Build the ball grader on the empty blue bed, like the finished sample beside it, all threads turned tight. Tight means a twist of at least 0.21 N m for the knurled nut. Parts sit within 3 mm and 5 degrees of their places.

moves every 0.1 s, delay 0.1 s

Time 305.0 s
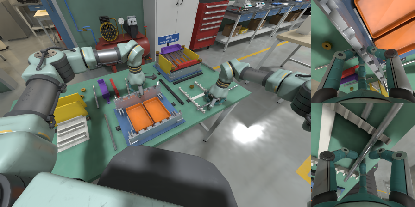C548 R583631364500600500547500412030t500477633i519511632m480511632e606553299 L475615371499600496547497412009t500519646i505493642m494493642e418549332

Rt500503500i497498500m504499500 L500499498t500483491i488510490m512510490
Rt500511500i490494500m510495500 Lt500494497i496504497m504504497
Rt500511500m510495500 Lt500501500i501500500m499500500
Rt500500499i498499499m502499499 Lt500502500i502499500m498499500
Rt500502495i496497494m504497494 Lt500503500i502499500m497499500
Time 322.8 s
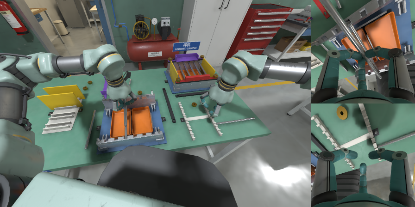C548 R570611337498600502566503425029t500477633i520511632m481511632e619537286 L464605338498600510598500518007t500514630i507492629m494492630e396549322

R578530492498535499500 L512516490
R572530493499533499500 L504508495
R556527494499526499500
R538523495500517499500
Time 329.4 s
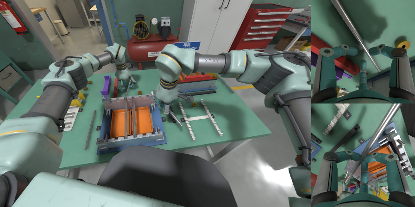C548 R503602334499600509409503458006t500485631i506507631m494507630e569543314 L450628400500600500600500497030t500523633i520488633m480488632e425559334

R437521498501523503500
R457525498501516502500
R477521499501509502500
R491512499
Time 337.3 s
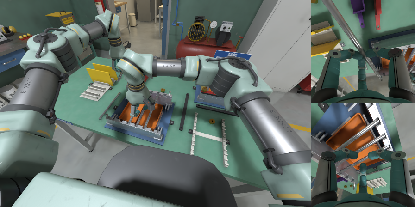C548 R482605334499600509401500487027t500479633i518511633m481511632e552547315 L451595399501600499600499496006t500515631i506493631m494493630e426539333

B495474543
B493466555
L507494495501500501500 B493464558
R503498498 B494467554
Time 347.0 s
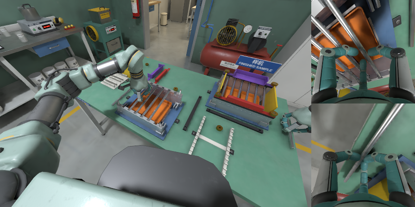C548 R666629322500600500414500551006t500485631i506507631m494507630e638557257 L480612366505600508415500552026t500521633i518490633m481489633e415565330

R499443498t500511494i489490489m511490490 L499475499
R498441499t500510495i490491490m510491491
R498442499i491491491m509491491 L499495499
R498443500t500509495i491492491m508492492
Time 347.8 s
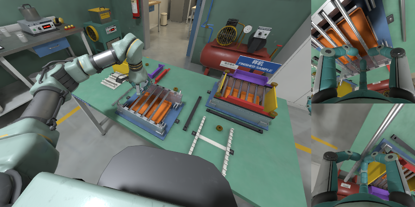C548 R666597322500600501414500551006t500485631i506507631m494507631e638542257 L480605366505600508415500552026t500521633i518490633m481489633e415561331

hold
R498497499t500507496m506493493
hold
hold
B501503499
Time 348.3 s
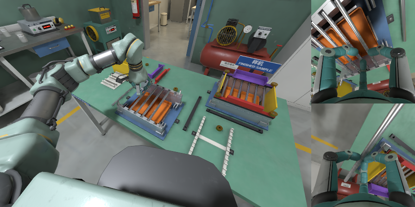C548 R666595322500600500414500551006t500485631i506507631m494507631e637541257 L480605366505600508415500552026t500521633i518490633m481489633e415561331

B504513497
B508526493
B513539489
B516549486
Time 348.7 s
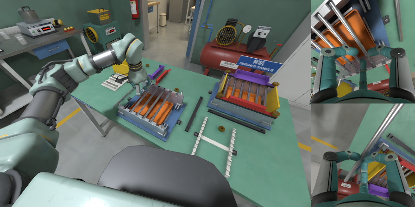C548 R665595323500600501414499551006t500485631i506507631m494507631e635541259 L479605367505600508415500552026t500521633i518490633m481489633e412562332

B518556485
B519559484
B519557485
B517551486
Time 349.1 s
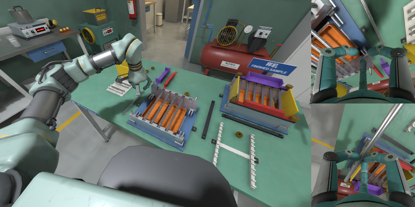C548 R666594322500600500414500551006t500485631i506507631m494507631e638541257 L480605366505600508415501552026t500521633i518490633m481489633e416561331

B514542488
B510531491
B505518495
B502509498
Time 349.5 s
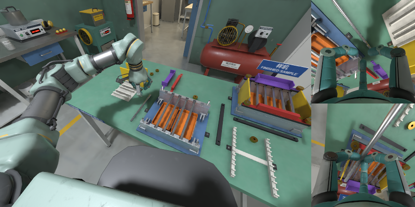C548 R667594322501600500414500551006t500485631i506507631m494507631e640541256 L481605365506600507415501552026t500521633i518490633m481489633e417561330

B503512497
B506524493
B509539489
B511551487
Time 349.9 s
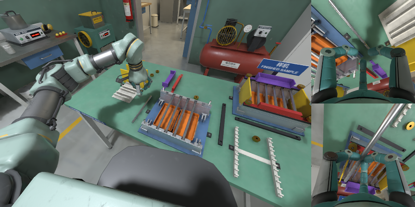C548 R665596323499600501414499551006t500485631i506507631m494507631e634541259 L479604366504600508415499552026t500521633i518490633m481489633e411561332

B513558486
B514560484
B514559484
B512553485
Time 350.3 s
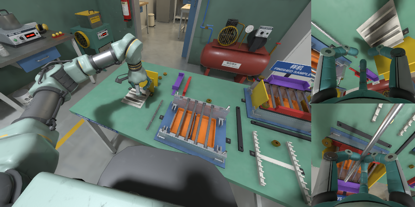C548 R667594322501600500414500551006t500485631i506507631m494507631e639541257 L480605366506600508415501552026t500521633i518490633m481489633e416561331

B510544488
B508532492
B504519495
hold
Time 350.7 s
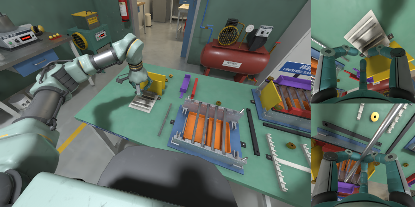C548 R667594322501600500414501551006t500485631i506507631m494507631e639541256 L481605365506600507415501552026t500521633i518490633m481489633e417561330

hold
hold
hold
hold
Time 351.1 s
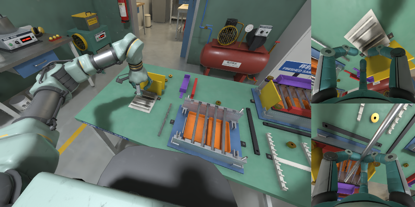C548 R666595322500600501414500551006t500485631i506507631m494507631e637541257 L480605366505600508415500552026t500521633i518490633m481489633e414561332

hold
hold
hold
hold
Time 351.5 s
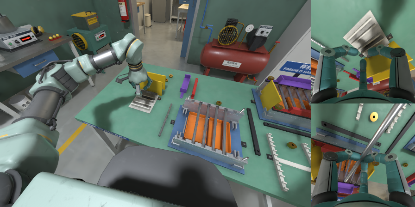C548 R666595322500600500414500551006t500485631i506507631m494507631e638541257 L480605366505600508415501552026t500521633i518490633m481489633e415561331

hold
hold
hold
R483494497501499500500 L508500491499499500500t500502500i502499500m499499500
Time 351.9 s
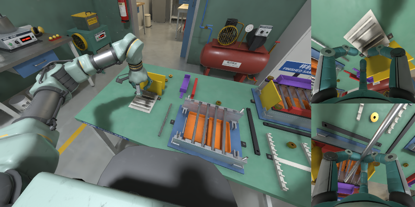C548 R666595322500600500414500551006t500485631i506507631m494507631e637541257 L480605366505600508415500552026t500521633i518490633m481489633e415561331

R467491494501498499500 L521503482499497501500
R445489490502497499500 L536508470498495501500i501499500
R430490487502496499500 L546515462497493502500
R417493486503495499500 L553523457496492502500e545516509
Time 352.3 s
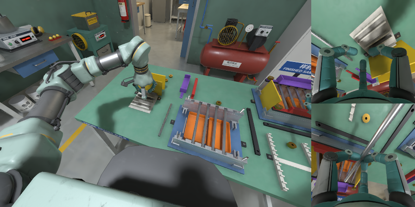C548 R652593320501600502412500548006t500485631i506507631m494507631e640541249 L490607358504600506412500548029t500523633i520489633m480488633e422564333

R410498485503495499500 L556530456496492502500e550521507
R408504485503495499500 L554536457496492501500e550522504
R407510485503495499500 L549539460496493501500e548523501
R408513485503495499500 L538536469497494501500
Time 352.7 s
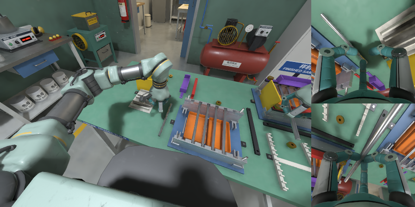C548 R623594316503600506410500543006t500485631i506507631m494507631e641543245 L508619344501600501408500540030t500523633i520488633m480488633e438570335

R408516485503495499500 L525530479
R412522485502495499500 L513519489
R420529487502495500500 L504509495500499500500
R440534490
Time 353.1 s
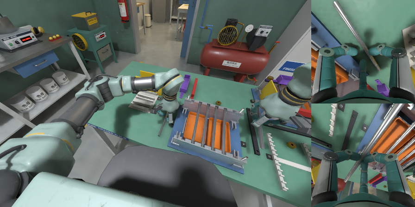C548 R594601312505599509408501538006t500485631i506507631m494507631e639546255 L515627339500600500407500537030t500523633i520488633m480488633e445576334

R464534494501498501500
R483525496
hold
hold
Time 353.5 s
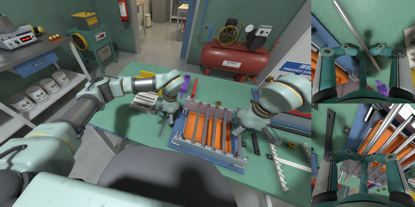C548 R585611310504599510407500537006t500485631i506507631m494507631e637552260 L515627339500600500407500536030t500523633i520488633m480488633e445576334

hold
hold
L499499499
hold
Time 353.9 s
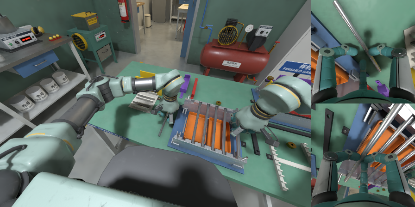C548 R585611310504599510407500536006t500485631i506507631m494507631e637552260 L515627339500600500407500536030t500523633i520488633m480488633e445576334

R500499499
hold
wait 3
R497498500 L498501500
R496498500501500499500 L497503500
